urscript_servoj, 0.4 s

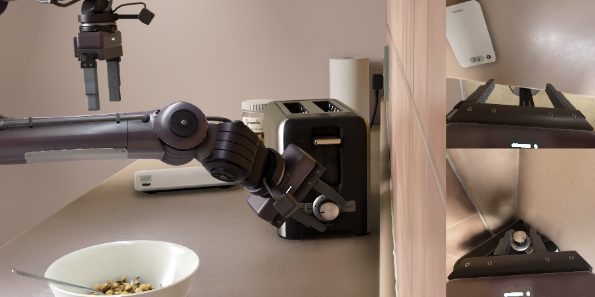R joints 107 13 -119 41 -22 29 37, 826 -53 53, 61 55 -57, -62 -12 -78, 39. L joints 168 4 -141 84 -84 80 134, 430 111 215, 0 0 -100, 0 -100 0, 110. Torso joints 547. Camera 840 -1077 359, -16 97 -19, 99 15 -4
servoj([1.8653, 0.2262, -2.0843, 0.7164, -0.3763, 0.5113, 0.6380]) # right
rq_move(165) # right
servoj([2.9361, 0.0656, -2.4592, 1.4680, -1.4673, 1.3884, 2.3404]) # left
rq_move(0) # left
set_torso([0.547])

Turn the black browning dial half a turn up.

servoj([1.8065, 0.4155, -2.0561, 1.0293, -0.0459, 0.1483, 0.5042]) # right
servoj([2.9339, 0.0673, -2.4570, 1.4683, -1.4683, 1.3854, 2.3413]) # left
